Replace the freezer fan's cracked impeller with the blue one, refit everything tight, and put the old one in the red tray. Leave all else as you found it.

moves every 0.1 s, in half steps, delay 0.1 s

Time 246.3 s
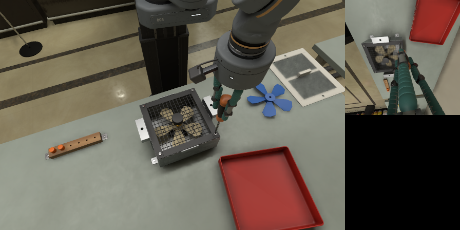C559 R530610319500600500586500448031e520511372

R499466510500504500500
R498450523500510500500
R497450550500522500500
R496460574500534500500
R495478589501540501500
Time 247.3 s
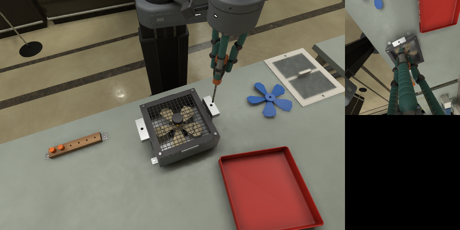C559 R528599344500600499559499419031e518502398

hold
hold
hold
hold
hold
R500506500499502501500
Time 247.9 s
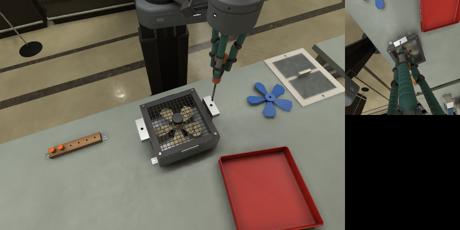C559 R528599345500600500559500419031e518502398

R501514499
R503522500
R501526499
R500528500
R500524500
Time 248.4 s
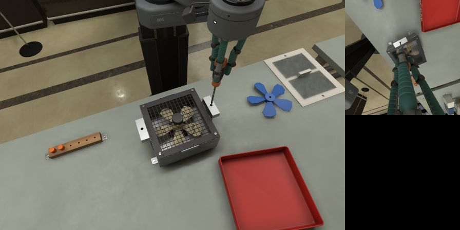C559 R528605344499600500558500419031e519503395

R500516500
R500510500
hold
hold
hold
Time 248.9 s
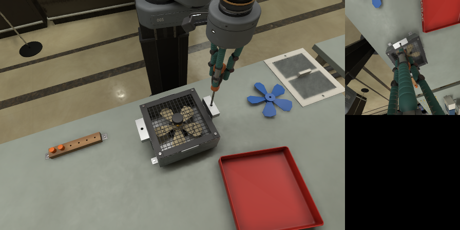C559 R528607344499600500558500419031e520503394

R500506500
R500512500
R500516500
R500514500
R500508500
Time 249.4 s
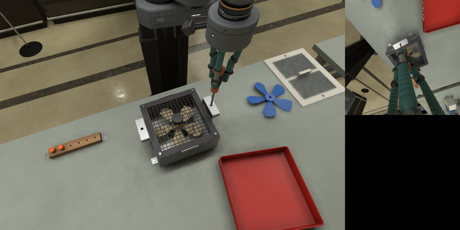C559 R528610344499600500558500419031e520504392

hold
hold
R500508500
R500520500
R500536500
R500548500
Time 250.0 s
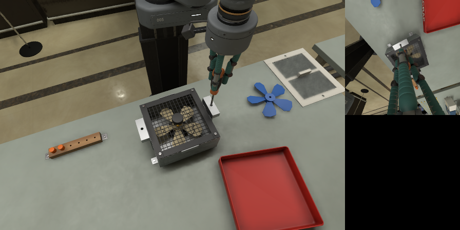C559 R528614344499600500558500419031e521504390

R500558500e513518469
R500558500e513520466
R500548500e509516470
R500536500
R499522501
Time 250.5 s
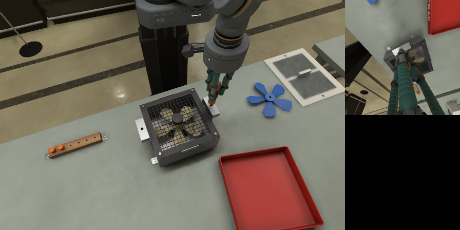C559 R528628344499600500558500419031e523509381

R499510501
hold
hold
hold
R501500499500500500539
hold
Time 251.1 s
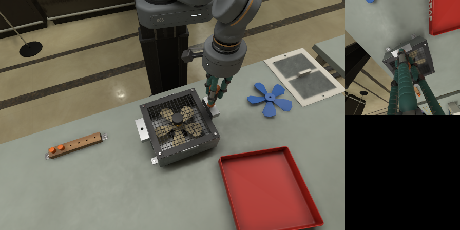C559 R528630344499600500558500419031e524510380

hold
hold
hold
hold
hold
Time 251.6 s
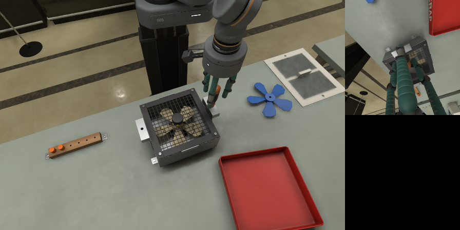C559 R528630344499600500558500419067e524510380

hold
hold
hold
hold
hold
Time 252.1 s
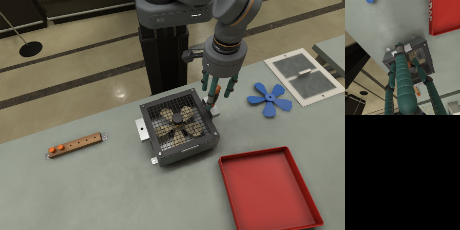C559 R528630344499600500558500419070e524510380

R499488501500500500460
R500470500500500500460
R500446500500502500460
R500430500500508500460
R501428493500526500465
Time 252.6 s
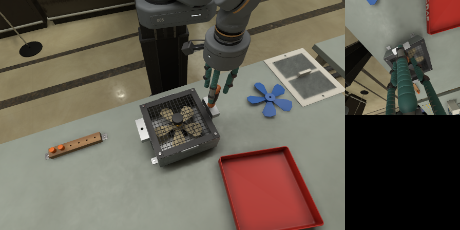C559 R528620344500600499556500417045e522506387

R501440487500550500500
R501460479501578499500
R502480474501600499500
R501492470500610500500
R502498472500612500500
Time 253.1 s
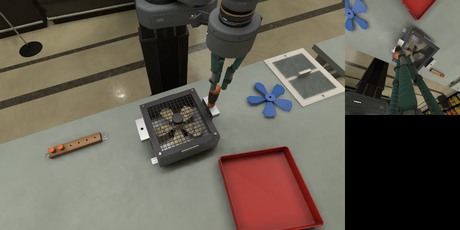C559 R529610339500600500485500401019e522506389

R502500472500614500500
R502500472500614500500
R502500469499614499500
R501500470499614499500
R502500472499614499500
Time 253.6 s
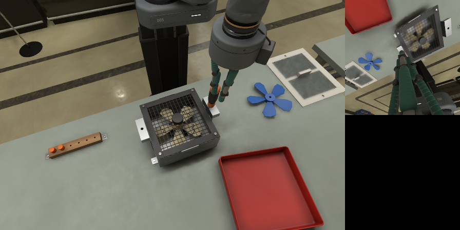C559 R529610331500600500407500464019e524509383

R502502472500614500500e511520483
R502504472500612500500
R502506472499612501500
R501512470497612500500
R499524472499610499500
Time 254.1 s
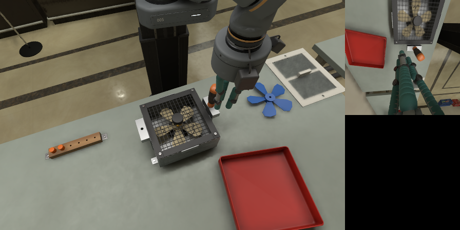C559 R529612323500600500422500563019e526514377

R502550477500594500500
R502574483500572500500
R503592489497542500500
R501598496497518500500
R500580500
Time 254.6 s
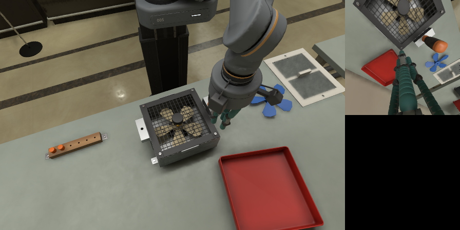C559 R530631319500600501468499595019e527525368

R500552500
R500524500
hold
R500500500500500500500
hold
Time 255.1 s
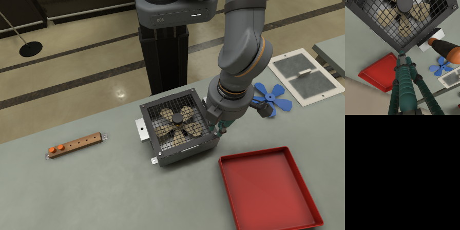C559 R530638319500600500468500595019e527528365

hold
hold
hold
R499504501
R499512501
R500522503
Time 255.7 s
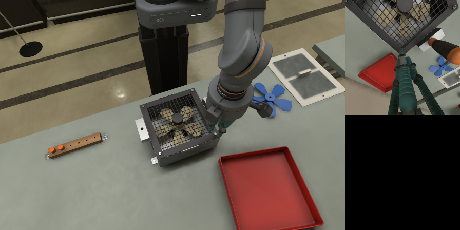C559 R530640319500600500468500595019e527529365

R500528503
R499530501
R500528500
R500522500
R500512500
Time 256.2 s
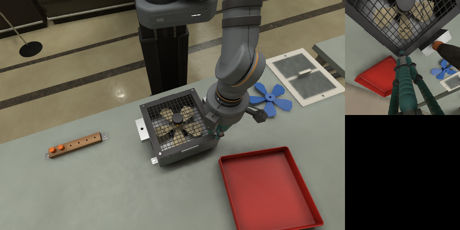C559 R530647320500600501468500595019e528533362

R500506500
hold
hold
hold
R500500500500500500487
hold
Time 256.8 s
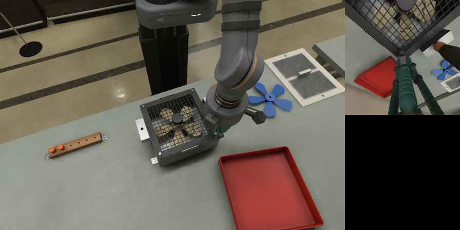C559 R530648320500600500468500595018e528533362

hold
hold
hold
hold
R499500501500500500497
hold
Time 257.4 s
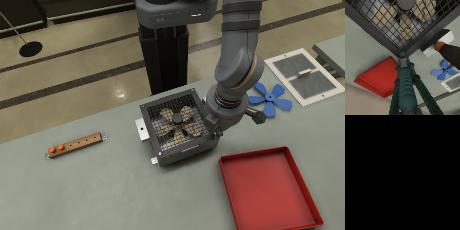C559 R530648319500600500468500595008e528533362

hold
hold
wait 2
R499500501500484500500
R499498501500464500500e500500503
R499498501500436500500
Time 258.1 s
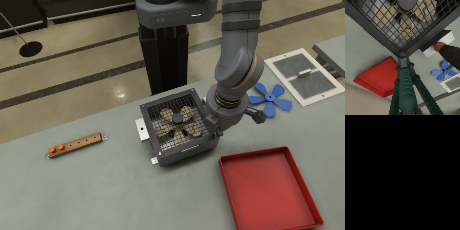C559 R530648319500600500460500592008e528533362

R499498501500412500500
R499498501500396500500
R499498501500388500500
R500498500500386500500
R500500500500386500500
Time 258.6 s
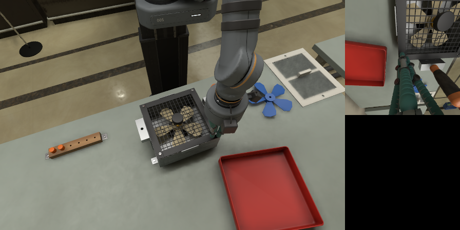C559 R530647319500600500404500528008e527531361

R500502500500386500500
R500500500500386500500e498498496
R500498500500386500500
R500500500500388500500
R500500500500388500500
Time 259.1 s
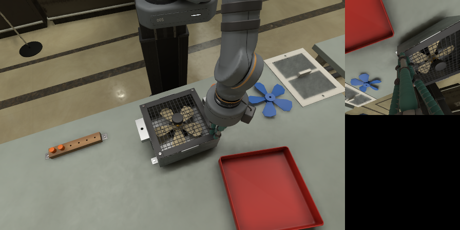C559 R530647319500600500428500430008e526530359

R500500500500386500500
R500500500500386500500
R499500501500386500500
R500500500500386500500
R500500500500388500500
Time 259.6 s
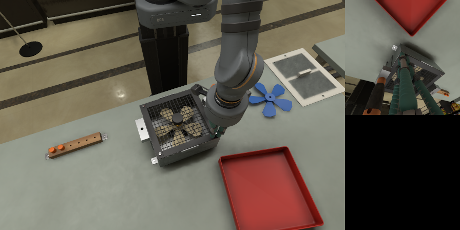C559 R530647319500600500525500403008e525528356

R500496500500396500500
R500486500500406500500
R500466500500426500500
R500442500500448500500e495468531
R499414501500470500500
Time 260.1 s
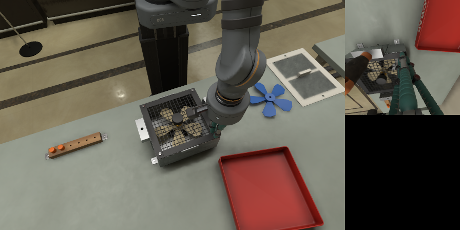C559 R530642319500600500588500453008e523523358

R500394503500486500500
R497384500500498500500
R487386499501506501500
R465406499503520500500
R439438500503534500500
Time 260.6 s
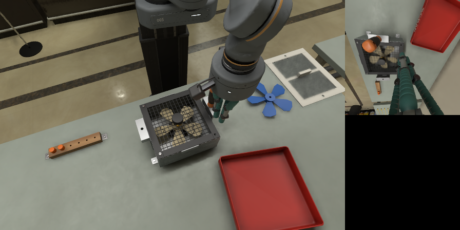C559 R528614320500600499592500460008e518511372

R408478498503548500500
R390512497500558500500
R383532498500564500500
R384538500500564500500
R384538500501562501500
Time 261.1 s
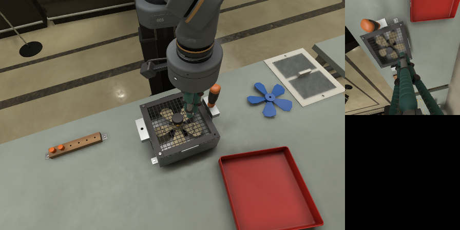C559 R502613319501600500562500421008e504510370

R383540498501562501500e444520474
R383540498500562500500
R384540500499562501500
R384538500500562503500
R384538497500560503500
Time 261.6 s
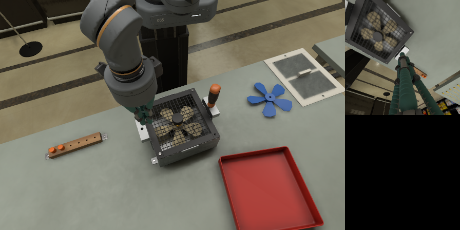C559 R470624320501600500508500400008e486516363

R383540498499562501500
R384540500499562501500
R384540500499562501500
R385540498499560501500
R384540500499560501500
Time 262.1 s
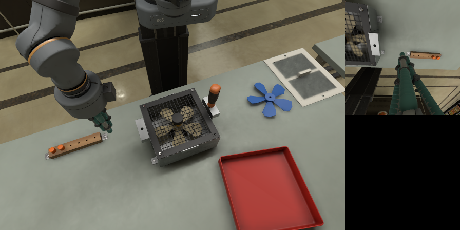C559 R436636319501600500447501415008e464526357

R384540500499562501500
R385540498499562501500
R390544497499558501500e421564490
R402552498499552501500e432572493
R422558498499542501500
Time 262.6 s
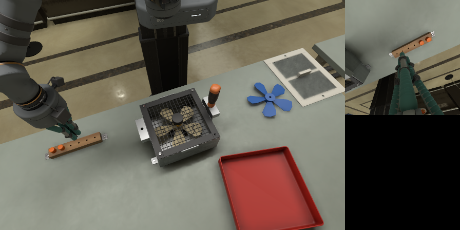C559 R409646320501600501413501451008e442543354

R452552498499526501500
R477538498499512501500
R493520496
hold
hold
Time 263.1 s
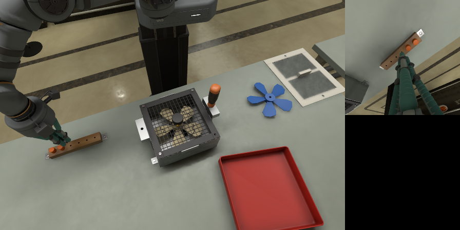C559 R399657320501600500406501467008e436552353

hold
hold
R501506499
R501512499
R501518499
